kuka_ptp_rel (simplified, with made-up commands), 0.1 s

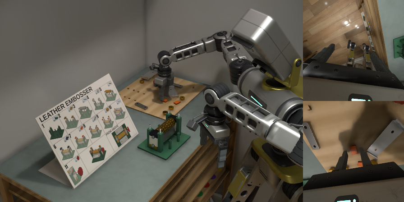R joints 79 108 -94 98 91 -75 42, 251 -579 37, 0 0 -100, -79 -62 0, 37. L joints 123 45 -96 111 -63 97 -113, 369 164 264, 0 0 -100, 0 -100 0, 110. Torso joints 415. Base. Camera 862 1045 1045, -27 -81 -51, -95 32 -1

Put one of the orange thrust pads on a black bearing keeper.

R: PTP_REL {A1 -0.20, A2 -0.22, A3 -0.43, A4 -0.19, A5 -0.01, A6 0.62, A7 0.02}
